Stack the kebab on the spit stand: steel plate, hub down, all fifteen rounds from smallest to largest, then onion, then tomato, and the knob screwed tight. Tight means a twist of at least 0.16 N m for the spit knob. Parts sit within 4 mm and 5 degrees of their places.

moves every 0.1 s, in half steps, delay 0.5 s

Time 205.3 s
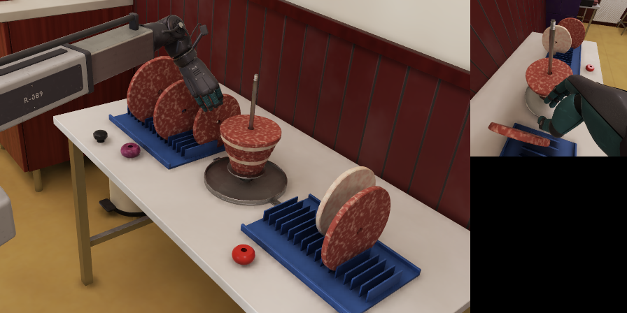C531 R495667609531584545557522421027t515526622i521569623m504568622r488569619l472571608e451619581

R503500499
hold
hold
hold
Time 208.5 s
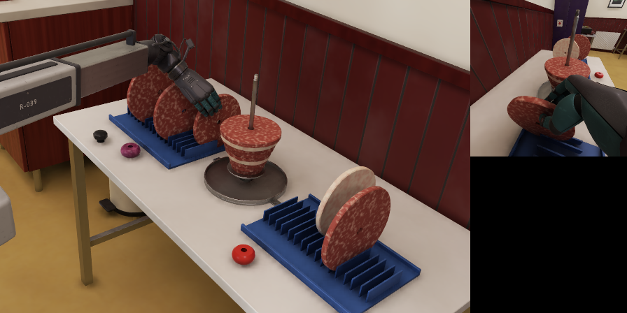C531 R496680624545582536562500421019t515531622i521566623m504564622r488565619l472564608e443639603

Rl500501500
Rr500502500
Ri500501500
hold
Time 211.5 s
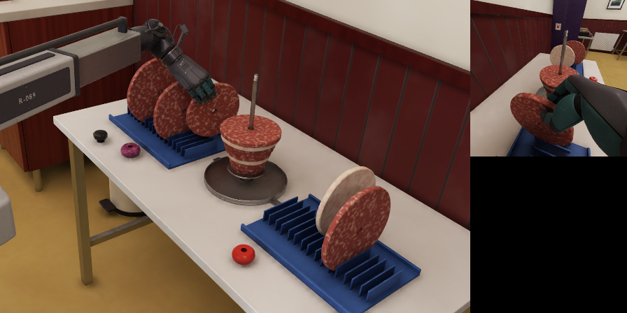C531 R491667620545581537562501421008t516538621i520562622m505560622r488558619l472559608e439627598

R524458452546506510500t502530483r500497499
R524460452546508510500
R524462452546508512500
R524462454546508512500
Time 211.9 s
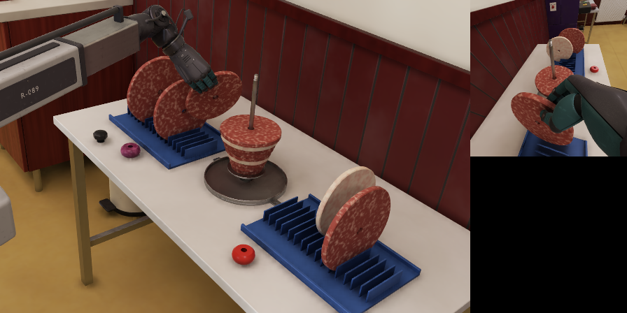C531 R492656612541573554558524422008t516538621i521562622m504560622r488558619l472560608e442614580

R524464452548508511500
R524464452548510511500
R524466452546510510500
R524468452546512512500
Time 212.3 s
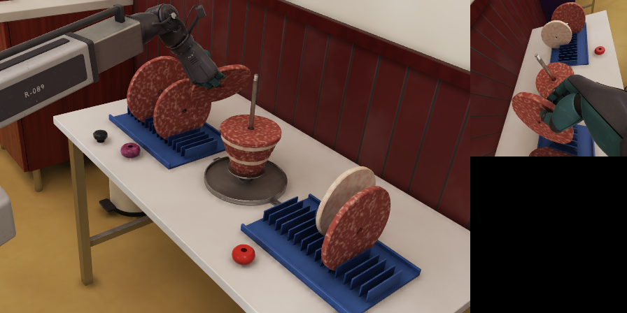C531 R497646602539555574551554433008t516538621i521561622m504560622r487558619l472560608e447608561

R527472451546512512500
R530476450546512512500
R532486449546512512500t501530483m500491496r501498499
R533492447545514514500
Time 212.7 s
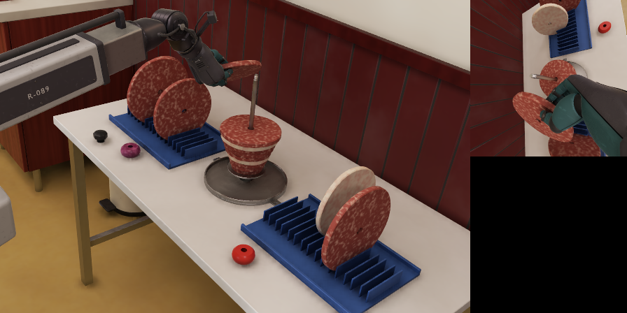C531 R502638593540532586541578452008t516537621i521561622m504560622r487558619l472560608e451605543

R533496452538514513500
R529500461531512509500
R521502472523508507500
R513500484515504505500
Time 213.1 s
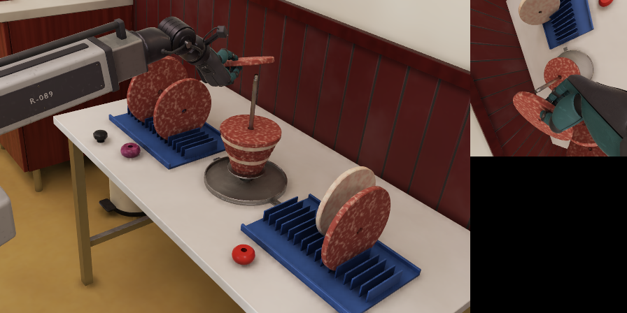C531 R509630581547504588529594480008t516537621i521561622m504560622r487558619l472560608e455606528

R506500492508502502500
R504500497504502500500
hold
R502500501503500499500
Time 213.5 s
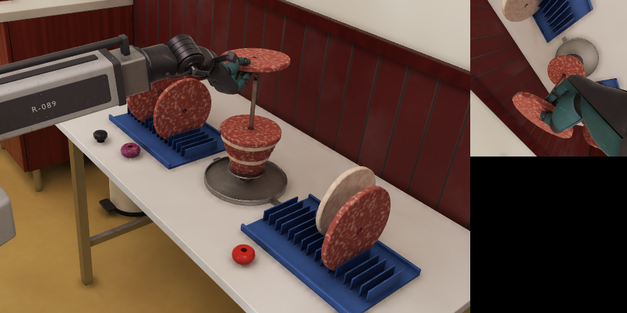C531 R516628571556485582519598505008t515537621i521561622m504560622r488559619l472560608e459611517

hold
hold
R493510501
R487522503502500501500
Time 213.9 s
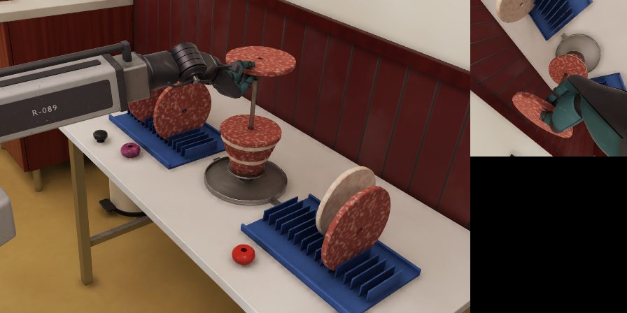C531 R518628568558481579517598511008t515537621i521561622m504560622r488559619l472560608e460613515

R488526501
R495522502
R497522501
R499522502
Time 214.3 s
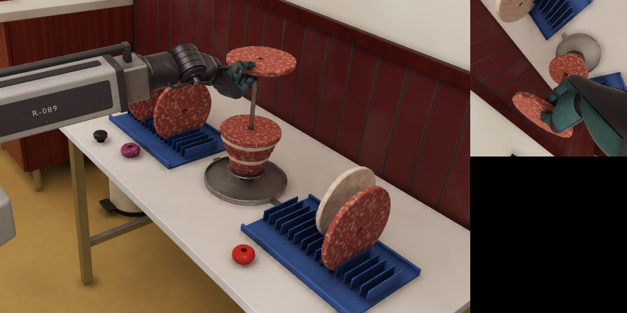C531 R518628568558480579517598512008t515537621i521561622m504560622r488559619l472560608e460613514

R502522501
R502522501
R502528501
R499536502
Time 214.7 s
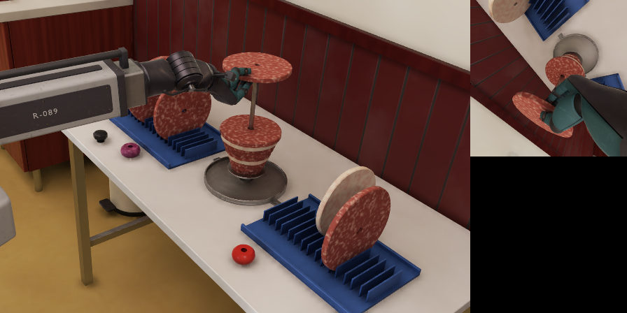C531 R516633568559480579516598512008t515537621i521560622m504560622r488559619l472560608e458617514

R499560502499500502500
R500578500496500504500
R502580501488500510500
R500570500484502514500t502532482i499484494r500498500
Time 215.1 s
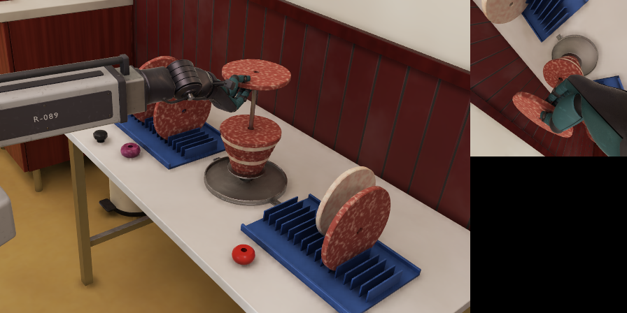C531 R516638568558480579516598512008t515537621i521560622m504560622r488559619l472560608e458621514

R499554502485502512500
R499540502492500507500
R501520503r500496499
R502506501
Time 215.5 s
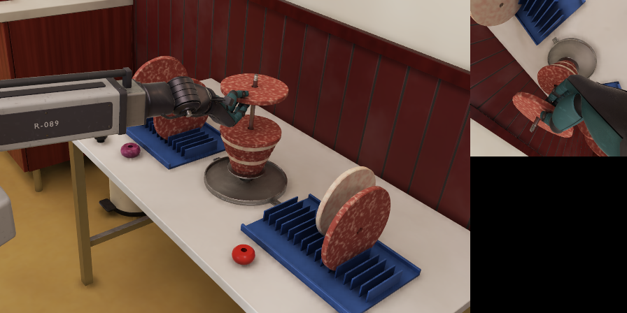C531 R516650568559482579515598511008t515537621i521560622m504560622r488559619l472560608e458630514

hold
hold
R497506496493502505500t502525488i500487496m501493498
R494514495486502511500t500509497i500496499m500498499r500499500
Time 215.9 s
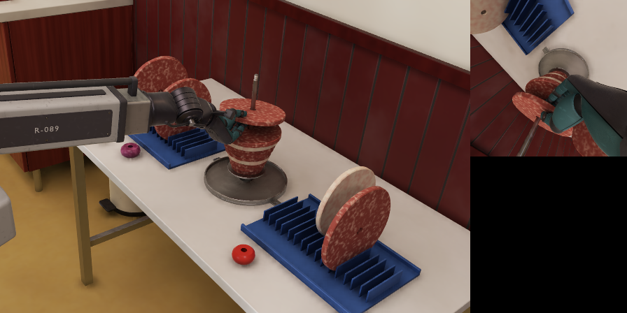C531 R515663568560495580507600501009t514537621i520560622m504560622r487560619l472560608e460635517

R493516492480502517500t500499500i500501500m500500499r500501500
R490514488477500520500m500500499l500501500
R488510483478500516500t500499500m500501500r500501500l500502500
R488508483486502511500t500499500i500500499r500501500l500502500
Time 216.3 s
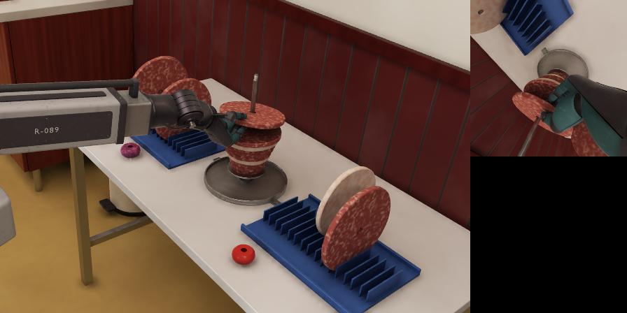C531 R516664568560495580507600501008t514537621i520560622m504560622r487559619l472560608e460636517

R486506484493502505500t500497500i500502500m500503500r500503500l500505500
R486506484t500492500i500508501m500507500r500509500l500510500
R487508482t501492500i501510501m500508500r501507499l500508500
R488508483i502510500m500506500r501506499l500506500
